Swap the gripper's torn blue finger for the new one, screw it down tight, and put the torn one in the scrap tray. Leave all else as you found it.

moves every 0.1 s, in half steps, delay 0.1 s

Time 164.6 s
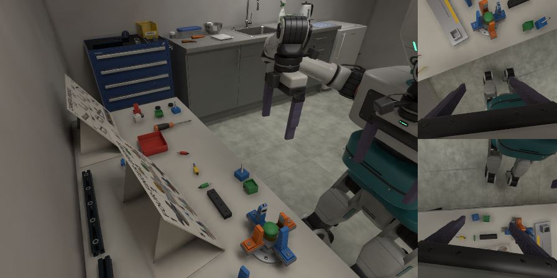C535 R549597401500600500528500404128e558559470 L601604351500600500471500596128e621555281

hold
B502500496
B507500485
B514500471
R498502501 B521499457
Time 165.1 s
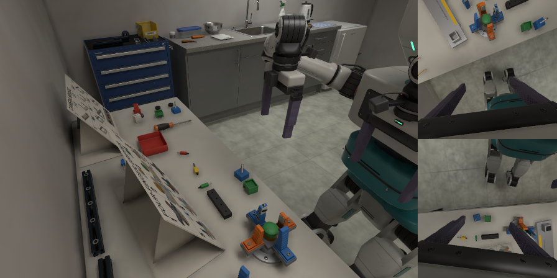C535 R548596404500600500525500403128e559559471 L598604352500600500474500597128e618555281

L498500501 B526499446
B530498438
R499500502 B533498432
B535498429
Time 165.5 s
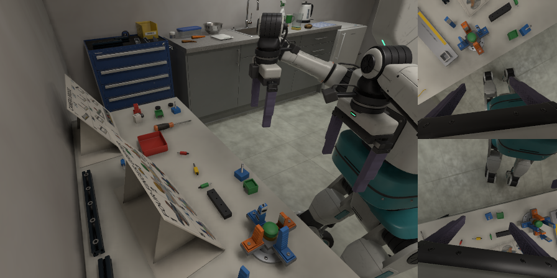C535 R538597421500600500508500400128e560559484 L578604361500600500492500600128e589555287

B534498429
B532498433
B529498440
L500500500 B524498449
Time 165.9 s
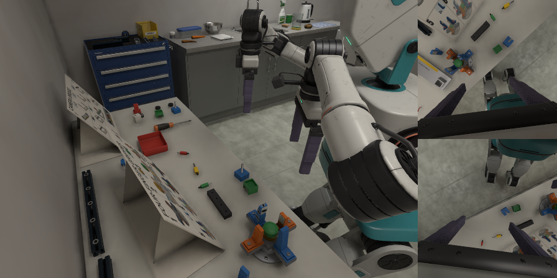C535 R530597446500600500485500401128e568559504 L555604379500600500515500599128e544555307

B518499461
B512500474
B506500488
R499500496 B501500502
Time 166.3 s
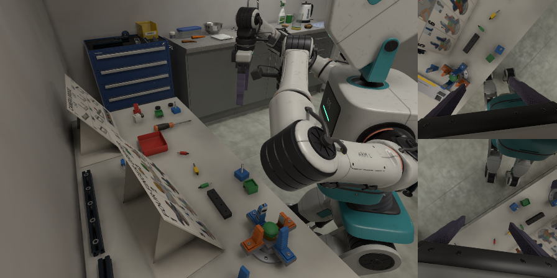C535 R529597456500600500476500403128e571559510 L548604386500600500524500597128e531555315

L502500499 B499500515
B500500526
L499500498 B500500537
B500500547
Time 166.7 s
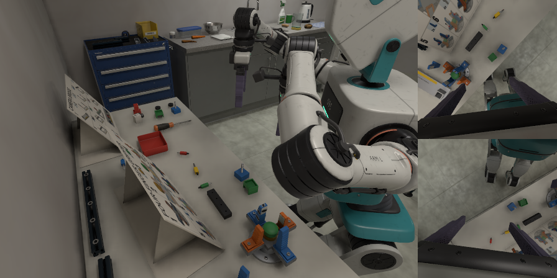C535 R526597450500600500482500402128e567559508 L549604382500600500518500598128e534555312

R501498498 L501500498 B500500555
B501500562
B501500568
B500500573
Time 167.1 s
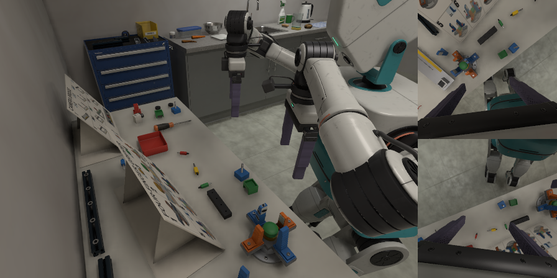C535 R518597432500600500500500400128e549559497 L553604369500600500500500600128e550555298

R501500498 B500500576
B500500576
B500500575
B500500572
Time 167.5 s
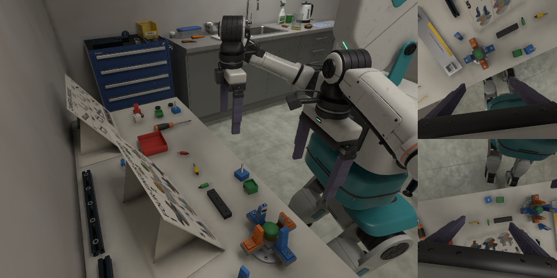C535 R513597403500600500526500403128e524559471 L564604351500600500474500597128e582556281

B500500568
B500500562
B500500554
R499500502 B500500545
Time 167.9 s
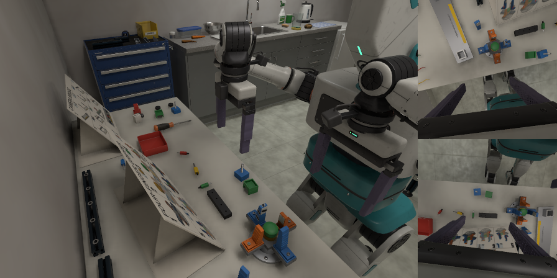C535 R515597382500600500544500410128e512559450 L574604341500600500456500590128e606556275

B500500535
B500500524
R499500502 B500500512
L499500502
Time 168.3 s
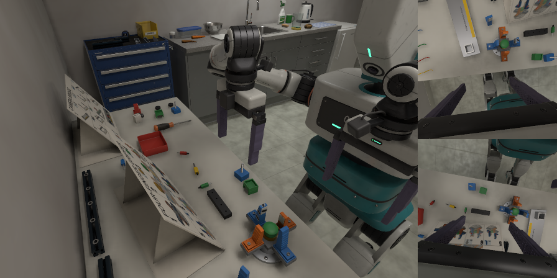C535 R516597373500600500551500414128e509559442 L579604337500600500449500586128e615556274

R499500502
hold
hold
hold
R490506518500514500478e501494523
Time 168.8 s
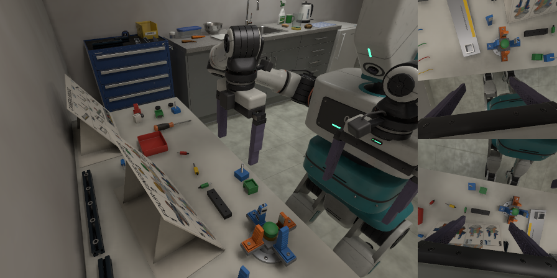C535 R516597374500600500551500414128e508559442 L579604337500600500449500586128e615555274

R477512541502528501460e505486552
R464518566502546501460e512480579
R453524586501562502460e519480597
R448528599501570502464e520500602
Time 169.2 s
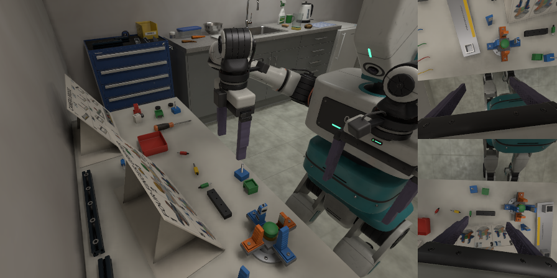C535 R512599382500600501532501405098e510557452 L579604337500600500449500586128e615555274

R444530604501572502460e518520593
R443532606503574503500e520530587
R443530606503574503500e524530580
R443530606503574505500
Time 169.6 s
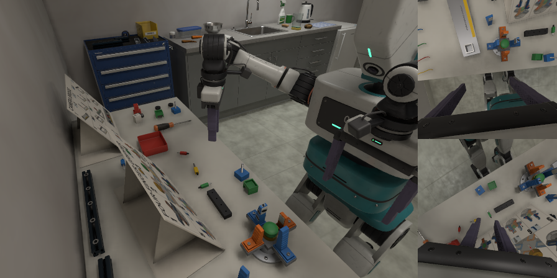C535 R499606405498600502477502403039e514560474 L579604337500600500449500586128e615555274

R441530606503576505500
R444532604503574505500
R444532604503574505500
R443532606502574507500
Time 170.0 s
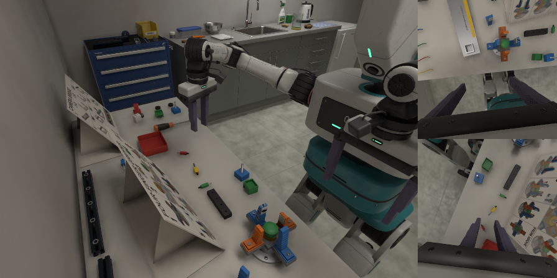C535 R485614431498600505422501437039e522570492 L579604337500600500449500586128e615555274

R441532606502574507500
R442532604502574509500
R442532604502574509500
R442532604502574509500
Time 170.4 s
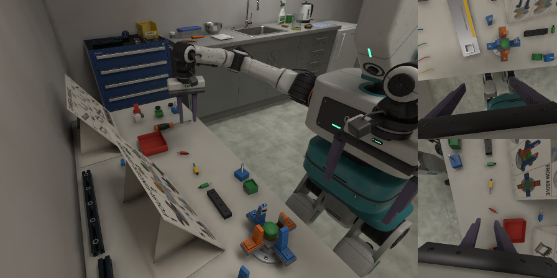C535 R474620452497600507402498483039e527575499 L579604337500600500449500586128e615555274

R442532604502574509500
R442532604501572511500
R442534604501572511500e507502504
R442536604498572512500e498496499
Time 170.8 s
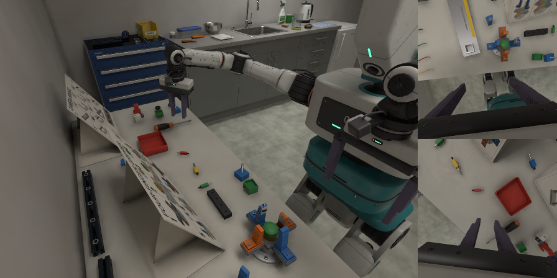C535 R462628476496599509408492539039e530579502 L579604337500600500449500586128e615555274

R441536599498570512500
R448540589501560511500
R456542570502548509500
R472542544502528507500
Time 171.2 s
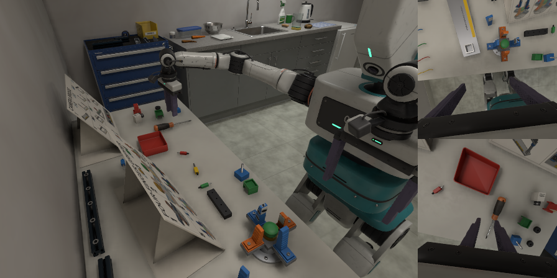C535 R451636498495599511441488580039e528578500 L579604337500600500449500586128e615555274

R487538517501510504500
R493522502
R496508499
hold
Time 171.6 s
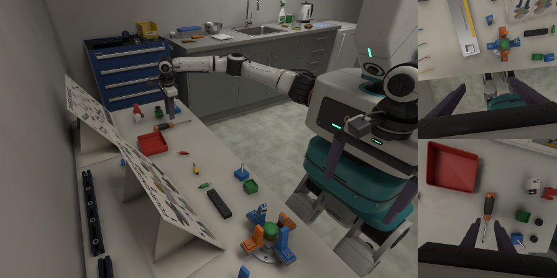C535 R447644504494599512453487587039e526579499 L579604337500600500449500586128e615555274

hold
hold
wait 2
R496516499
R494534500
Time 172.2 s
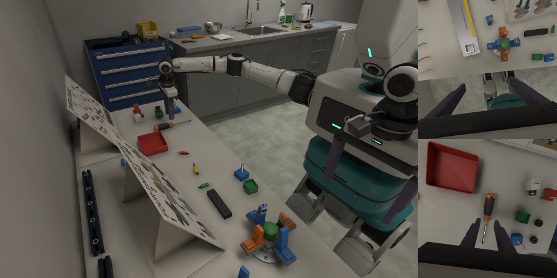C535 R447645504493599512453486587039e526580498 L579604337500600500449500586128e615555274

R495550503
R494556505
R496550505
R498536506500502500500
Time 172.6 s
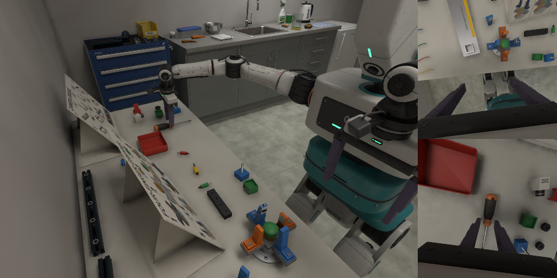C535 R446654504494599512452486587039e525582497 L579604337500600500449500586128e615555274

R499518504
hold
hold
R500500500500500500460
R500500500
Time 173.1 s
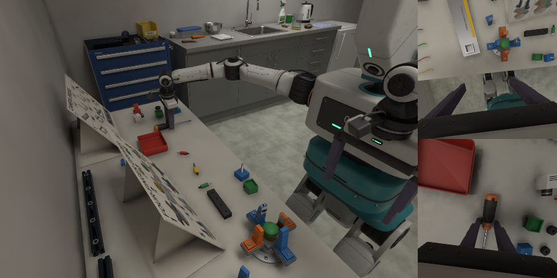C535 R445659505494599512453486587039e524583496 L579604337500600500449500586128e615555274

hold
hold
hold
hold
hold
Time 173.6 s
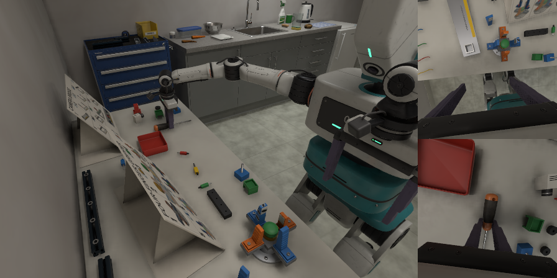C535 R445659505494599512453486587027e524583496 L579604337500600500449500586128e615555274

hold
R500480500 L484502506508500500482
R501456498 L465502513519502499464
R507432490500496500500 L442504520532502499500
R515414477499492496500 L422504529542502500460
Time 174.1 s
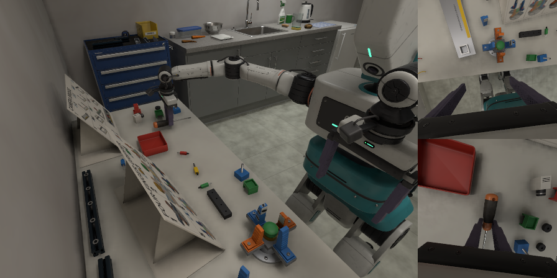C535 R445653505494599512453486587027e525582497 L573604339501599510450491586128e614558274

R528410456497488491500 L411504534548504500460
R540416435493482488500 L404502536550504500460
R550430423491478487500 L402502535551502503471e467552507
R557442415490476485500e504484501 L401500537551502503500
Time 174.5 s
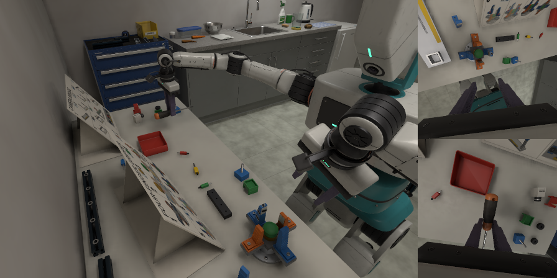C535 R452634494498600508443492581027e527578499 L553605347503589545451462579055e608570273

R561452408489474482500 L399500537551502503500
R563460402486472483500 L399498537553502503500
R565468400484470483500 L401498537554502501500
R566472399484470483500 L406498541551500503500
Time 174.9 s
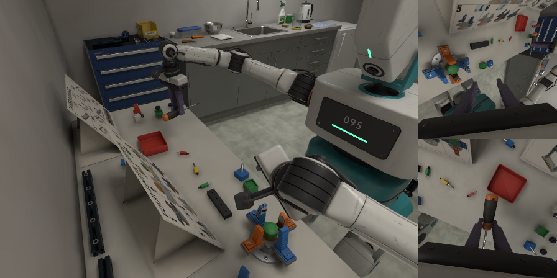C535 R465624473508600500427505568027e528576500 L531605355504564576453434558055e598583278

R566480397484472485500 L420502543543500502500
R568484397482472484500 L439506544532500503500
R568486397482470484500e489488486 L468510545518498503500
R567488395481470486500 L491512539
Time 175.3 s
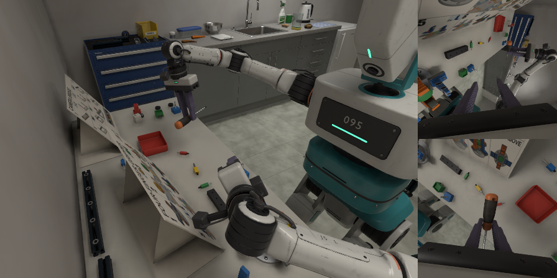C535 R480619451519598492415521549027e526575498 L516606364504540592454419537055e586595289

R567490393479472487500 L499506523
R567494395479472487500 L500504508500500500500
R566498397478472489500 L499502502
R567500395476472489500e482492476
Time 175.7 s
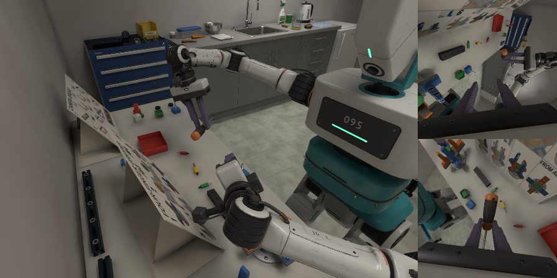C535 R494617428530594484409533526027e523573494 L515607368503539592454419536055e585597291

R569502395476472489500e479492471
R567502395476474491500e478496468
R563506400476476491500e477502466
R558508411478478491500e479500467
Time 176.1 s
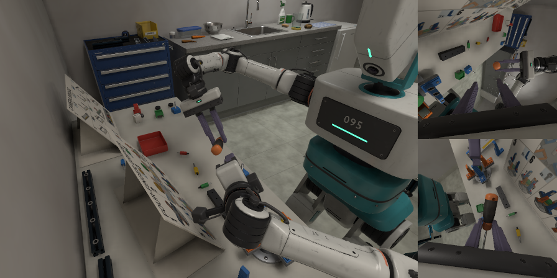C535 R508618406540588476409541501027e519572488 L515607368503539592454419536055e585597291

R545506432483484495500
R531504453487490496500
R516502474
R505500491496498499500
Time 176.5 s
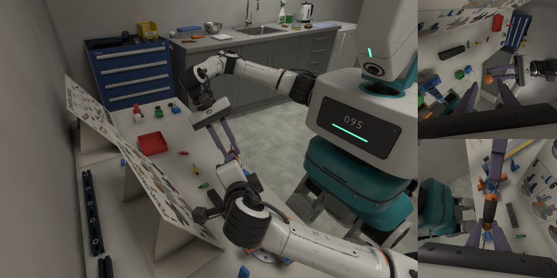C535 R517619393546584470411544486027e515572481 L515607368503539592454419536055e585597291

R501500498
hold
hold
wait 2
L500508521
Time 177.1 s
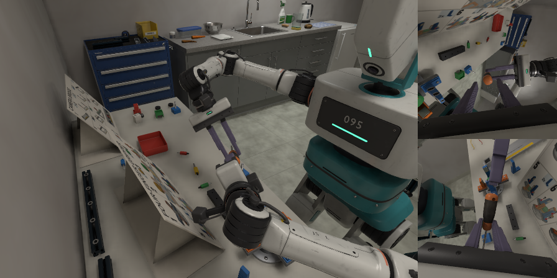C535 R517619392546584470411543485027e515572481 L515607368503539592454419536055e585597291

L501518544
R500500500 L503528568
L501532580
L502530571
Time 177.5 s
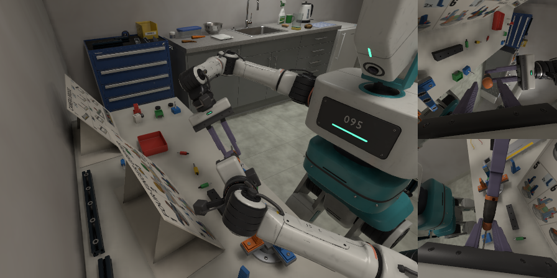C535 R517619392546584470411543485027e515572481 L516612379504539592454419536055e583601295

L501522552
L502512528
hold
hold
